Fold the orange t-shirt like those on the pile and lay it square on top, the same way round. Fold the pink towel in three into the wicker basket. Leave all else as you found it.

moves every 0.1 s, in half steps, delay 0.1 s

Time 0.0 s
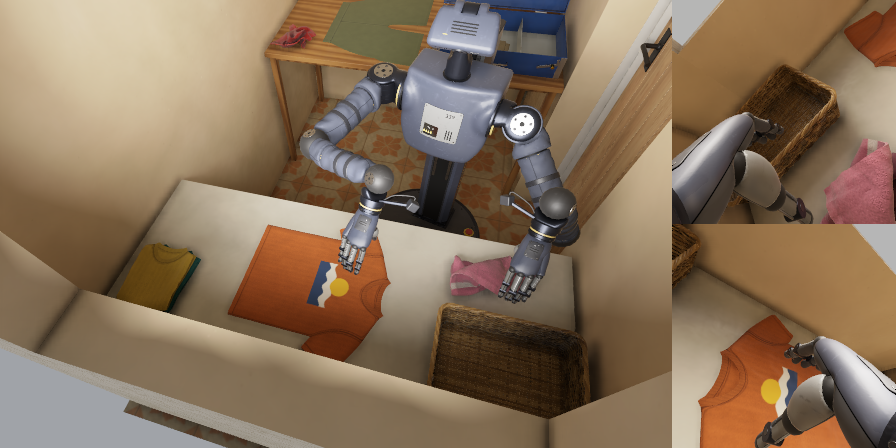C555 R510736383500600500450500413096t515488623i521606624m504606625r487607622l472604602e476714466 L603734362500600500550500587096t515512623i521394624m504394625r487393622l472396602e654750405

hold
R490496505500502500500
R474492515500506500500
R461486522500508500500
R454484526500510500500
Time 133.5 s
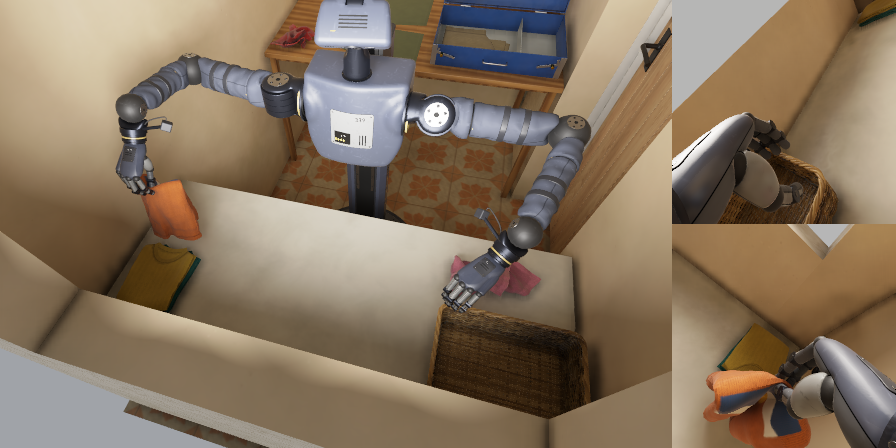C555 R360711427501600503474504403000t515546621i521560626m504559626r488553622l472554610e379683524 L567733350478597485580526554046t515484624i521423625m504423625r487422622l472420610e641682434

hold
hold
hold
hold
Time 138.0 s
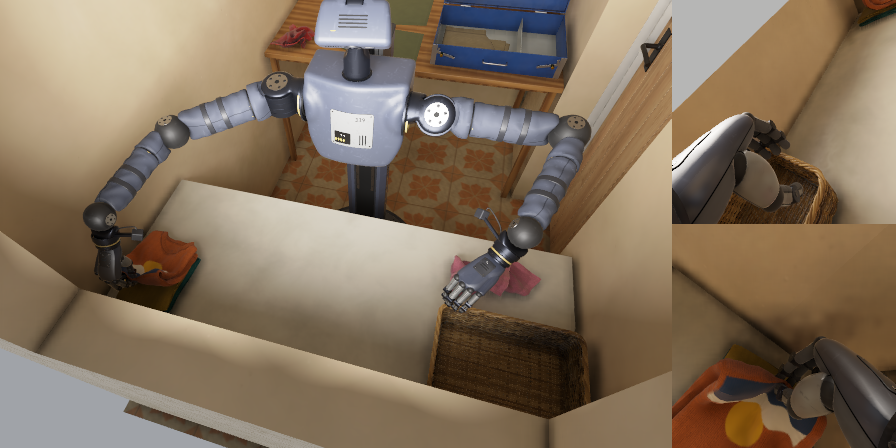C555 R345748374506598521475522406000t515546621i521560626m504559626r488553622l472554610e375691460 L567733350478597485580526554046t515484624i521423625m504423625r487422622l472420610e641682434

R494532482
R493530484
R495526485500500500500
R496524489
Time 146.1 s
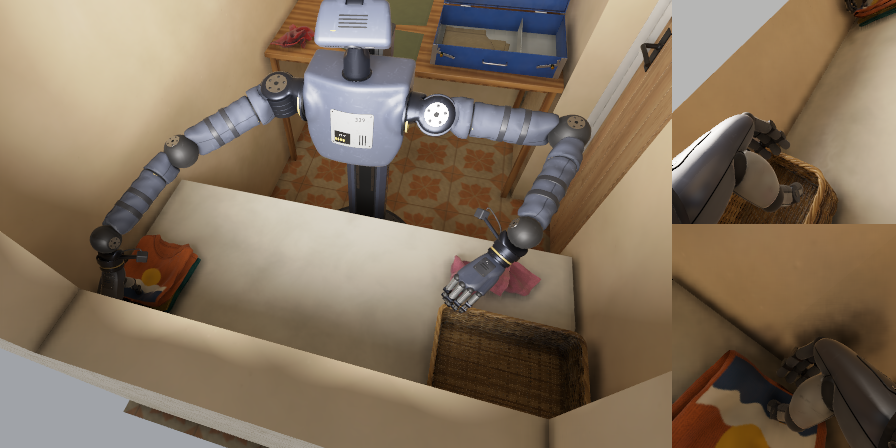C555 R342761363503599514476514404032t515524624i521570625m504571625r488571621l472573610e382699449 L567733350478597485580526554046t515484624i521423625m504423625r487422622l472420610e641682434

R500500500
hold
R500498500t500499500
R498486499497500500500
R500472497494500500500i500501500m500501500r500501500l500501500
R498462499493500502500e486480520
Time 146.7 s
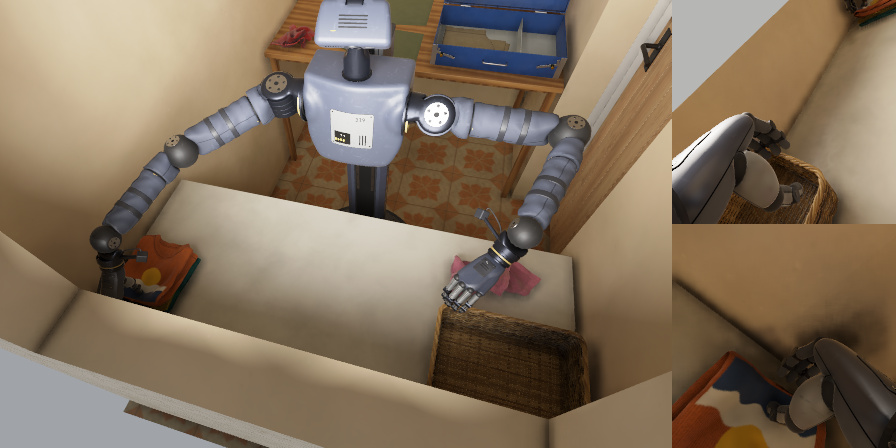C555 R342760363503599513476513404034t515522624i521571626m504571625r488572621l472574610e381699449 L567733350478597485580526554046t515484624i521423625m504423625r487422622l472420610e641682434

R499460502493500502500t500499500i500501500r500502500l500501500
R502458501493502502500i500501500m500501500r500501500
R503456503493504502500t500498500i500501500m500501500r500501500l500501500
R506454508494506500500t500499500
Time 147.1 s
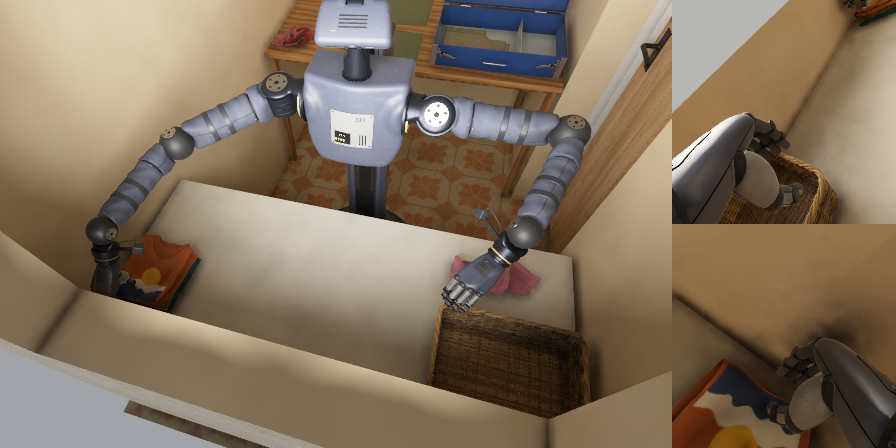C555 R342752363502600508476508403036t515522624i521572626m504572625r488573621l472574610e378695454 L567733350478597485580526554046t515484624i521423625m504423625r487422622l472420610e641682434

R511456518496508502500t500498500i500501500m500501500r500501500l500502500
R521456528496510502500t500499500i500501500m500501500
R527456536496512502500t500499500i500502500m500502500r500502500
R531458544497512500500t500499500m500501500r500501500
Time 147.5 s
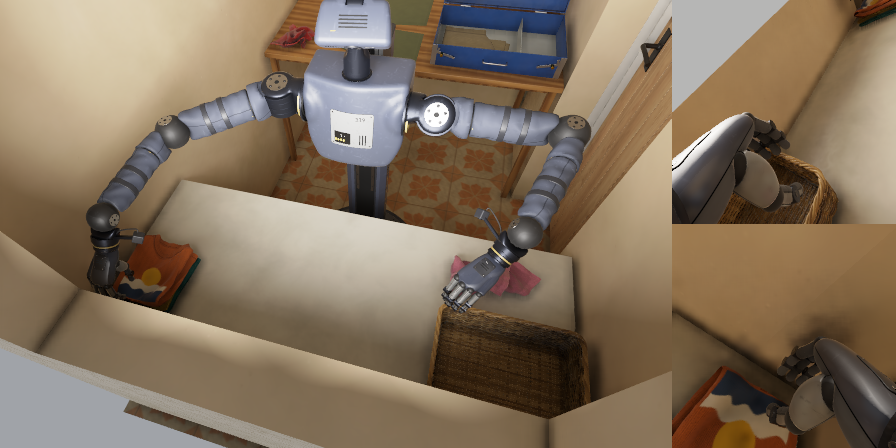C555 R344742366501600504470504405038t515520624i521573626m504573625r487574621l472576610e374691463 L567733350478597485580526554046t515484624i521423625m504423625r487422622l472420610e641682434

R534462547496512499500t500498500m500501500r500501500l500501500
R534468547496512499500r500501500
R532472546497514500500i500501500m500501500l500502500
R531474544499516502500r500501500
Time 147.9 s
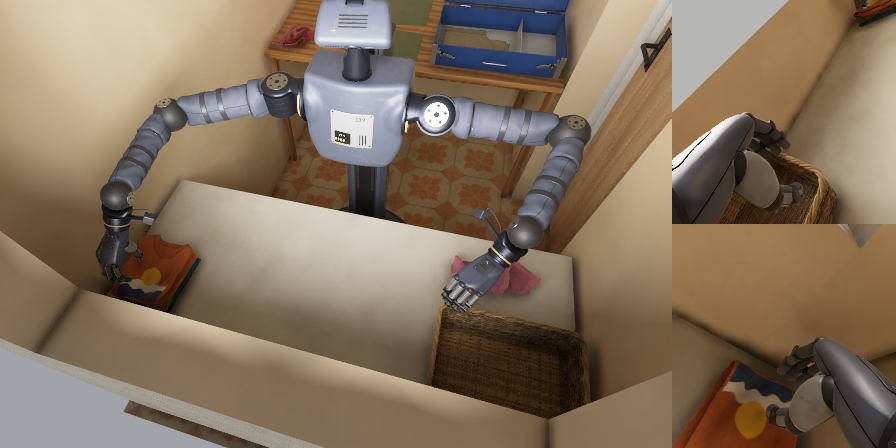C555 R351734376500600500461500408041t515519624i521575626m504575626r487575621l472577610e371688477 L567733350478597485580526554046t515484624i521423625m504423625r487422622l472420610e641682434

R529476543500516500500t500499500i500501500m500502500r500501500
R529480543501518498500m500501500r500501500
R527482542501518498500t500499500i500501500m500501500r500501500l500501499
R527484542500516500500r500501500
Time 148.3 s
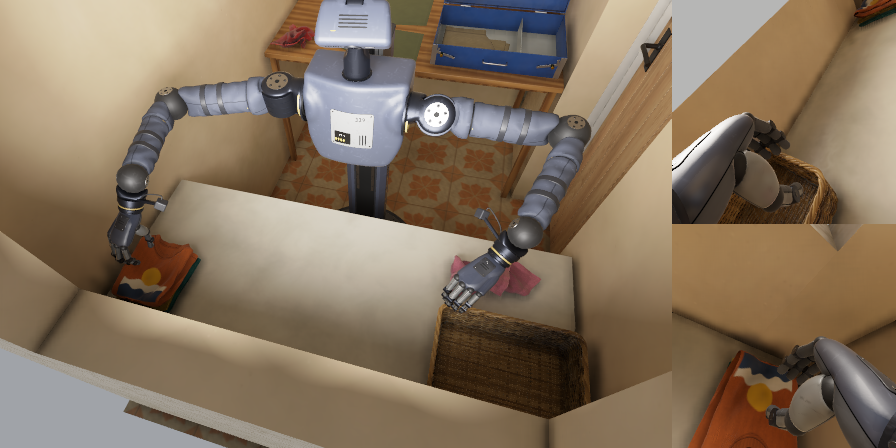C555 R358729385500600500450500414043t515518624i521576626m504576626r487576621l472578610e370686487 L567733350478597485580526554046t515484624i521423625m504423625r487422622l472420610e641682434

R526486540500514500500t500499501i500501500m500501500r500501500l500501500
R524490539501514498500
R521492537501512498500t501499500i500501500r500501500l500501500
R520494532501512498500
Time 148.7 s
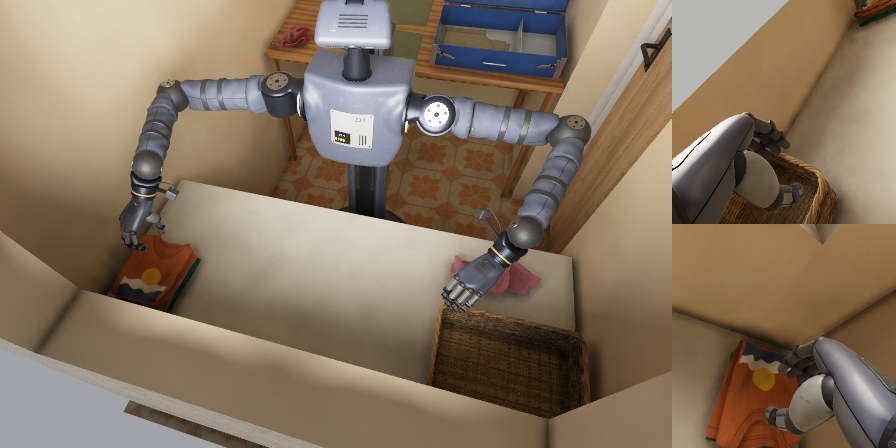C555 R364726394500600499440499420045t514517625i521577626m504577626r487577621l472580609e371685494 L567733351478597485580526554046t515484624i521423625m504423625r487422622l472420610e641682434

R516498527501510498500
R510500516
hold
hold
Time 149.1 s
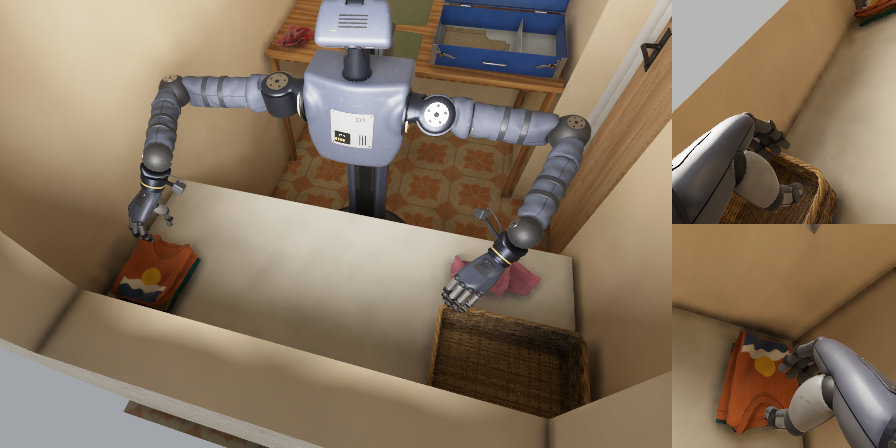C555 R367725400500600500435500424046t515516624i521577626m504577626r487578621l472580609e371684499 L567733351478597485580526554046t515484624i521423625m504423625r487422622l472420610e641682434

hold
hold
R516502506500504500500
R534508513500506500500
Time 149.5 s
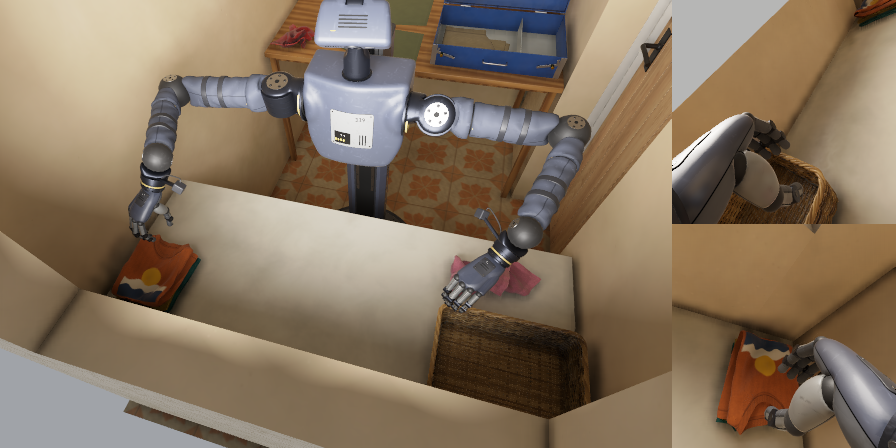C555 R367725400500600500435500424046t515516624i521577626m504577626r487578621l472580609e371684499 L567733350478597485580526554046t515484624i521423625m504423625r487422622l472420610e641682434

R548512517499508502500
R557514520500510500500
R563516522500510500500
R564518523500510500500
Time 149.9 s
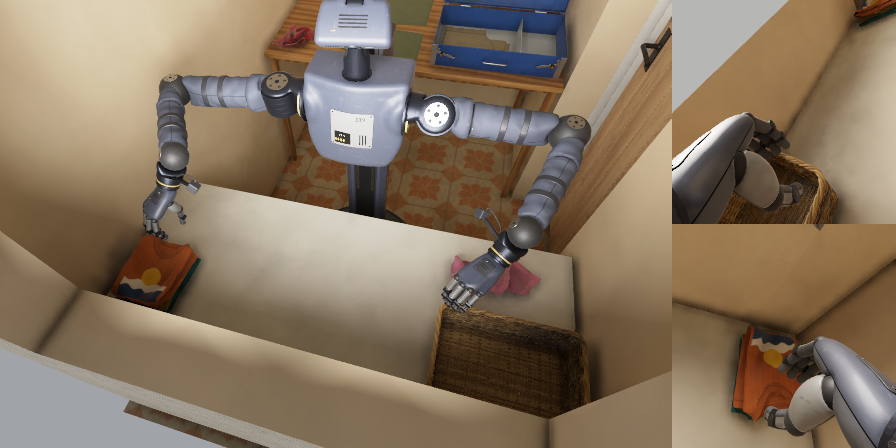C555 R377728403500600499430500428046t515516624i521577626m504577626r487578621l472580609e371685499 L567733350478597485580526554046t515484624i521423625m504423625r487422622l472420610e641682434

R563518522501512498500
R558516521503510500500
R553514519502508501500
R542510515500508500500e499498483 Le500502500
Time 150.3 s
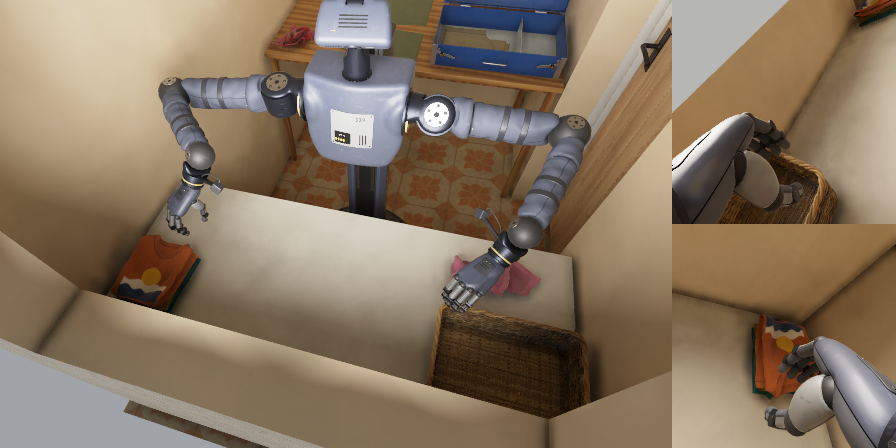C555 R390731408500600500425500434046t515516624i521577626m504577626r487578621l472580609e371686496 L567733350478597485580526554046t515484624i521423625m504423625r487422622l472420610e641682434

R522506508
hold
R502502501
hold
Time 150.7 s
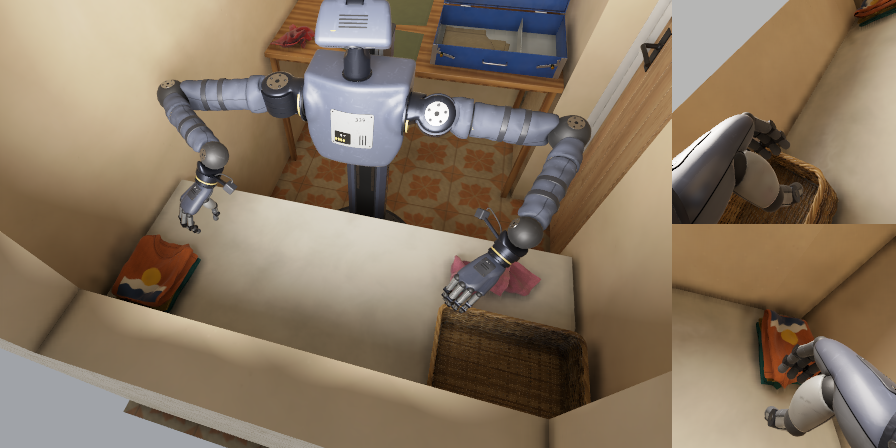C555 R396733410500600500422499437046t515516624i521577626m504577626r487578621l472580609e371685494 L567733350478597485580526554046t515484624i521423625m504423625r487422622l472420610e641682434

hold
hold
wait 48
R485502487500494500500t500501500i500499500r500499500l500499500
R468504473500488500500m500499500r500498500l500498500
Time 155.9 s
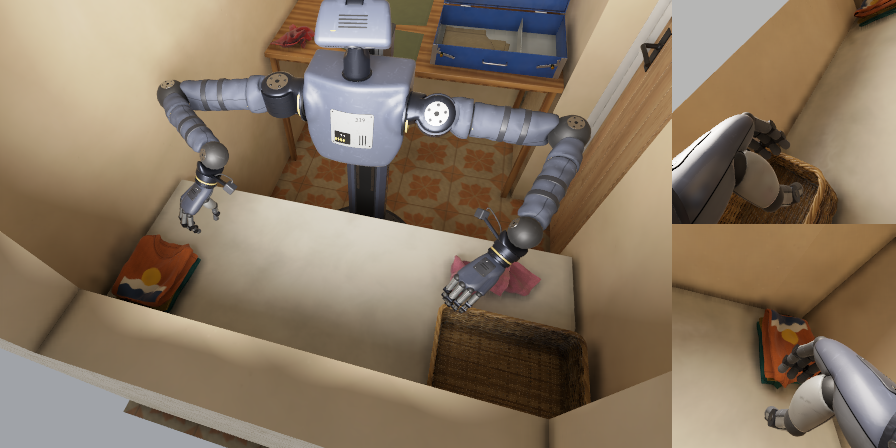C555 R396733409500600500423500436046t515516624i521577626m504577626r487578621l472580609e371685494 L567733350478597485580526554046t515484624i521423625m504423625r487422622l472420610e641682434

R457508464499484502500t500506499i500497499m500498499
R454510458497482500500t500503500i500497500m500497500r500497500l500497500
R450514454497478500500t500506499i500496499m500498499r500498500
R448518450497476503500t500501500i500498500m500497500r500497500l500497500
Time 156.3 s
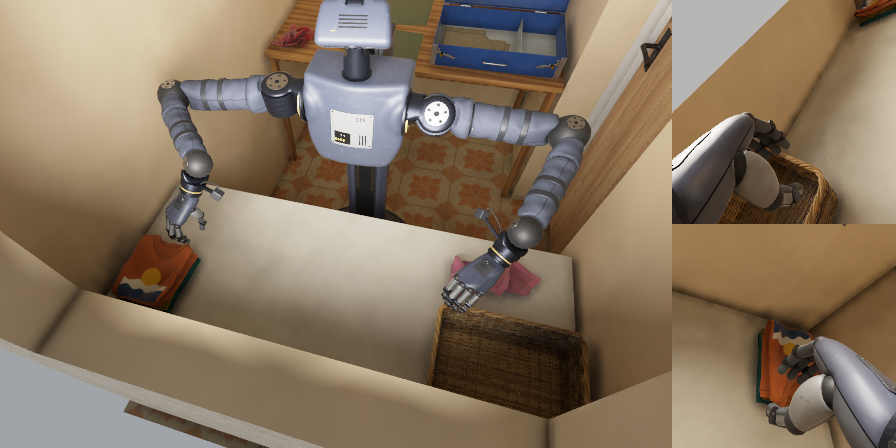C555 R386735401500600499431499427040t515520624i521574625m504575625r487575621l472578609e371686494 L567733350478597485580526554046t515484624i521423625m504423625r487422622l472420610e641682434

R447522445497476503500t500505500i500497500m500499500
R447526442496476502500t501511498i499494499m500497499r500497500l500497500
R449528443496476502500t500501500i500499500m500499500
R451530443496474502500t500507499i500496500m500496500r500498500l500497500
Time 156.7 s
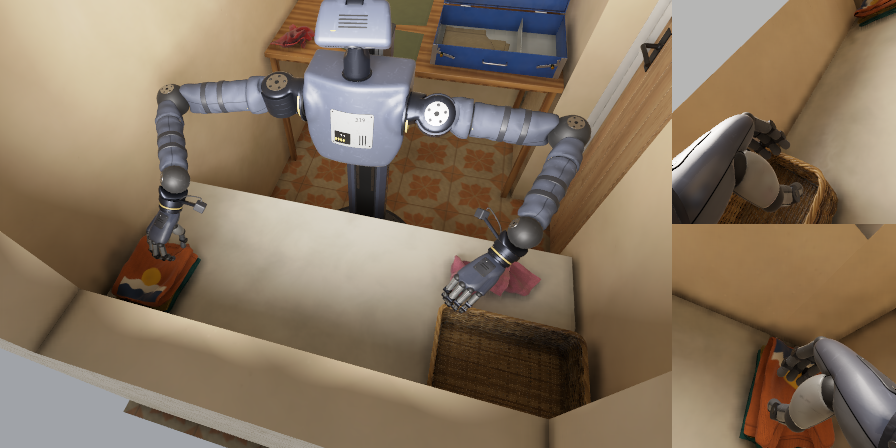C555 R375740389499600497446497416028t516528623i521569625m504573624r487572621l472574609e370687491 L567733350478597485580526554046t515484624i521423625m504423625r487422622l472420610e641682434

R456530444496476502500t499495502i500501501m500498501
R459530447497478503500t500502500i500499500m501500500r500499500e501504462
R466532450499478502500t499495501i500501500m500499500
R469530453499480502500i500501500
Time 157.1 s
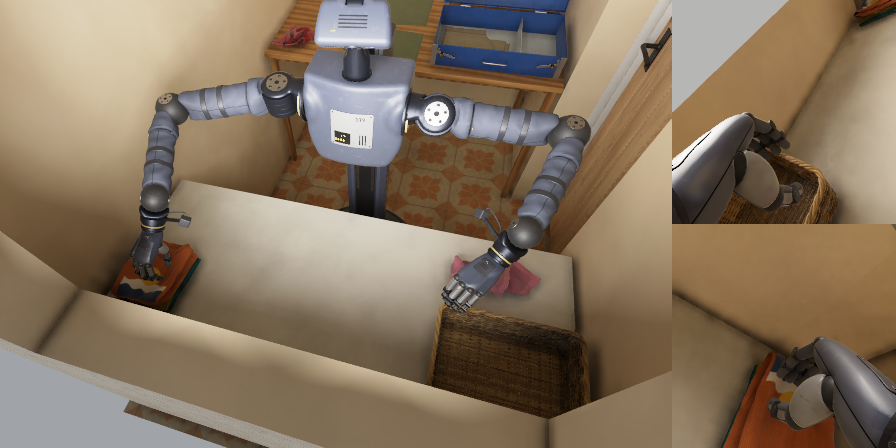C555 R365746377498600496462495408028t515527624i521569625m504571625r487571621l472572609e371689483 L567733350478597485580526554046t515484624i521423625m504423625r487422622l472420610e641682434

R476532461500484500500m500499500
R480526468498488499500
R490514481497494500500
R497504495499498502500
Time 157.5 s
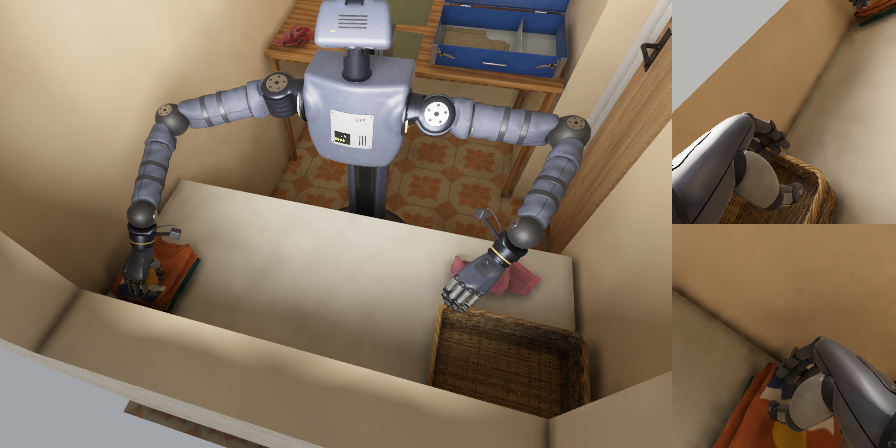C555 R360753369499600495472495404031t515524624i521570625m504570625r487571621l472572609e372692475 L567733350478597485580526554046t515484624i521423625m504423625r487422622l472420610e641682434

hold
hold
hold
hold
hold
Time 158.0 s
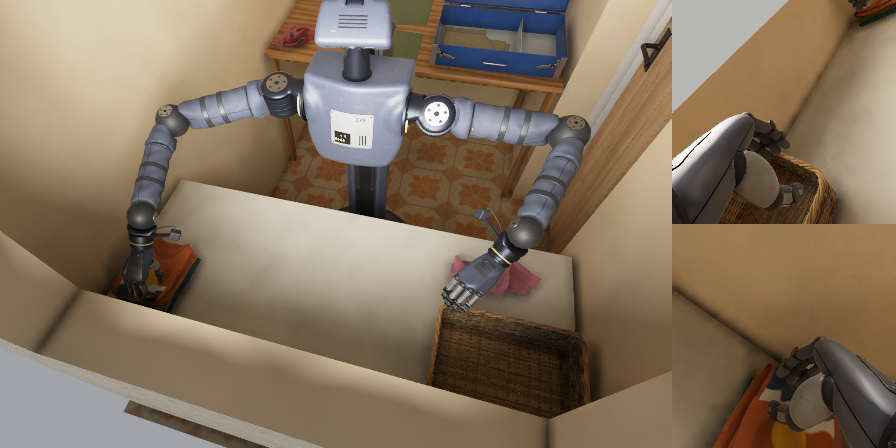C555 R360753369498600495473495404031t515524624i521570625m504570625r487571621l472572609e372692474 L567733350478597485580526554046t515484624i521423625m504423625r487422622l472420610e641682434

R500500503
hold
R500502500
hold
hold
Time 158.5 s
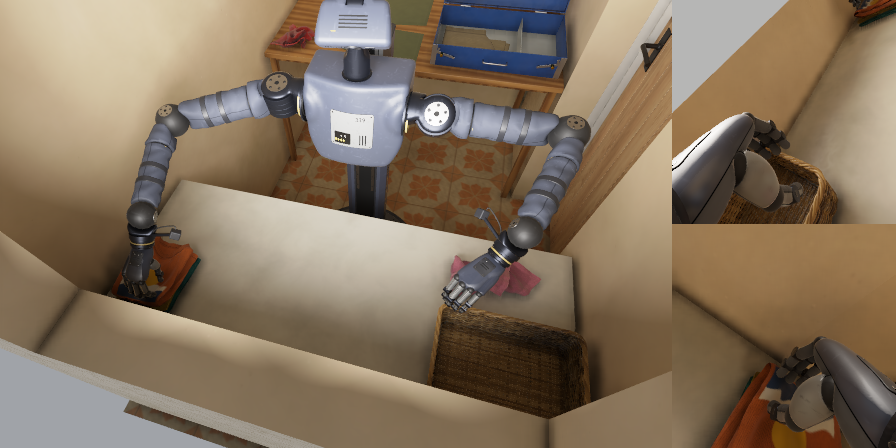C555 R360753370498600495473495404031t515524624i521570625m504570625r487571621l472572609e372692474 L567733350478597485580526554046t515484624i521423625m504423625r487422622l472420610e641682434

R500508500
R500518500
R500526500
R500530500
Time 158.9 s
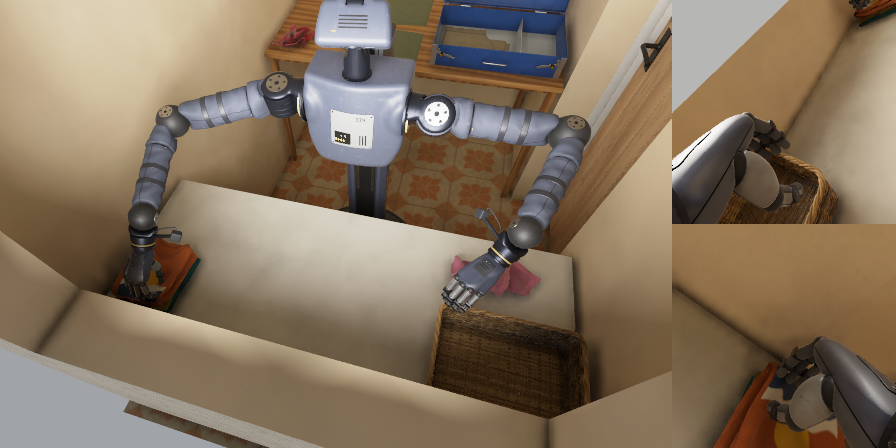C555 R360755369498600495473495404031t515524624i521570625m504570625r487571621l472572609e372693474 L567733350478597485580526554046t515484624i521423625m504423625r487422622l472420610e641682434

R499534502
R500532500
R500528500
R502524501
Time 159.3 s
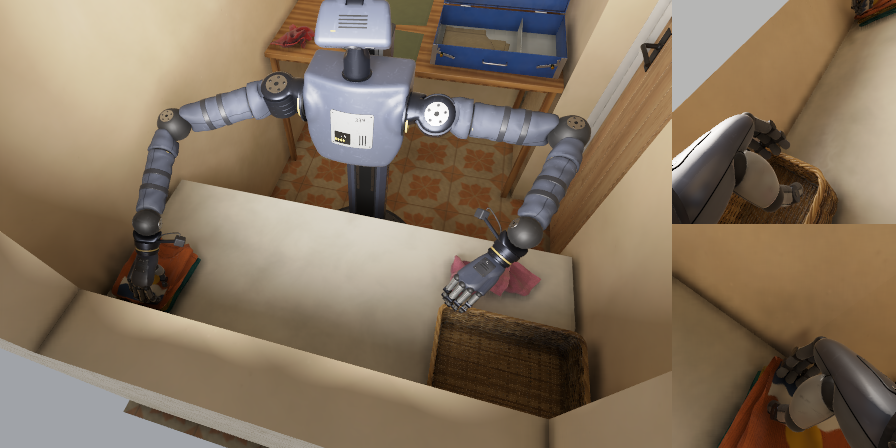C555 R360762369498600495473495404031t515524624i521570625m504570625r487571621l472572609e372695473 L567733350478597485580526554046t515484624i521423625m504423625r487422622l472420610e641682434

R500514500
hold
hold
hold
Rt501500500
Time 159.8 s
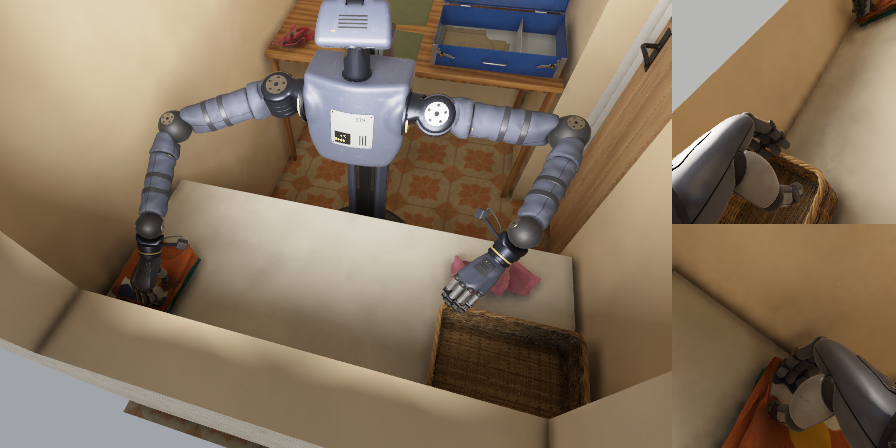C555 R360765369498600495473495404031t515524624i521570625m504570625r487571621l472572609e373696472 L567733350478597485580526554046t515484624i521423625m504423625r487422622l472420610e641682434

hold
R499492502
R499478502
R496464502
R493456502
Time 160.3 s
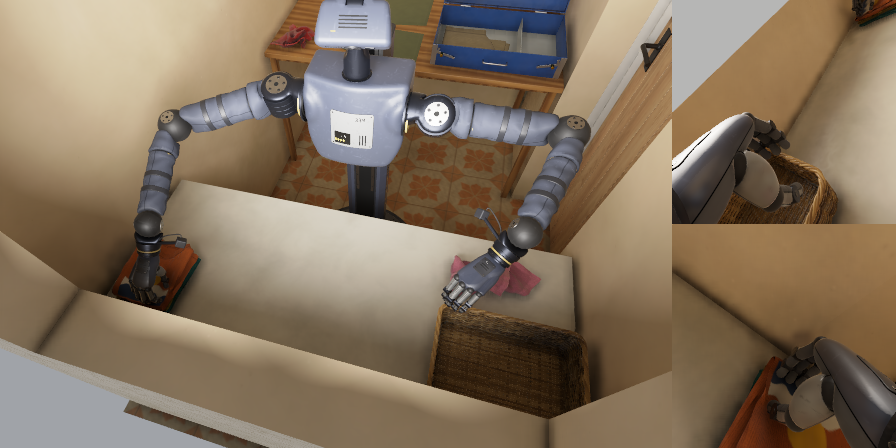C555 R360762370498600495473495404031t515524624i521570625m504570625r487571621l472572609e373695473 L567733350478597485580526554046t515484624i521423625m504423625r487422622l472420610e641682434

R490460502t499500500
R486472504
R479482506
R474488506
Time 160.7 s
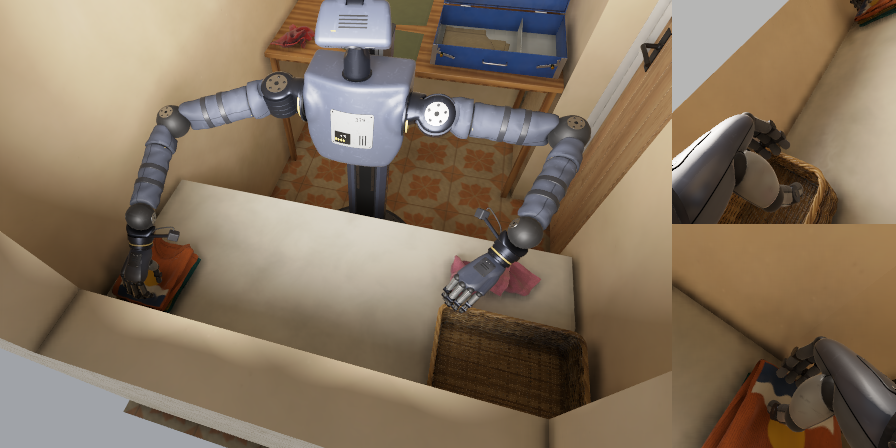C555 R357754370498600495473495404031t515524624i521570625m504570625r487571621l472572609e372693474 L567733350478597485580526554046t515484624i521423625m504423625r487422622l472420610e641682434

R467494508
R460496510e499492502
R454498514
R451496514
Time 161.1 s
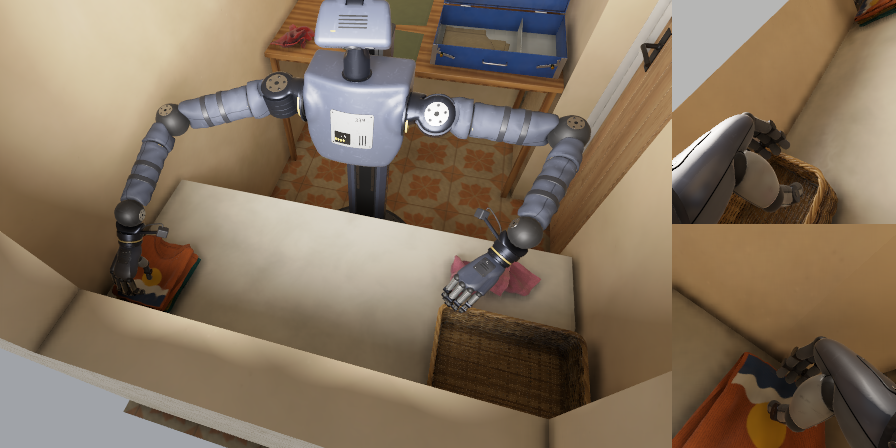C555 R349753372499600495473495404031t515524624i521570625m504570625r487571621l472572609e372692475 L567733350478597485580526554046t515484624i521423625m504423625r487422622l472420610e641683434

R449498514
R449500514
R451500514
R456500512
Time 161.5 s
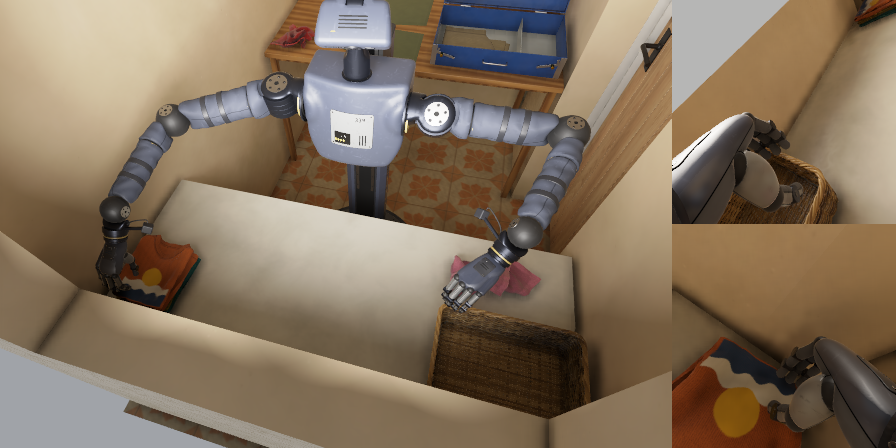C555 R338753375499600495473495404031t515524624i521570625m504570625r487571621l472572609e372692475 L567733350478597485580526554046t515484624i521423625m504423625r487422622l472420610e641683434

R468500510
R486500504
hold
hold
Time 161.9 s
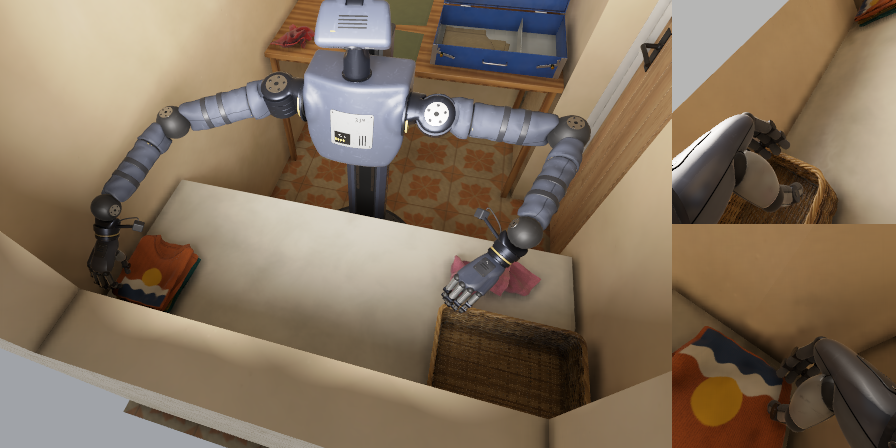C555 R333753377499600495473495404031t515524624i521570625m504570625r487571621l472572609e372693474 L567733350478597485580526554046t515484624i521423625m504423625r487422622l472420610e641683434

hold
R500508500
R500518500
R500528500
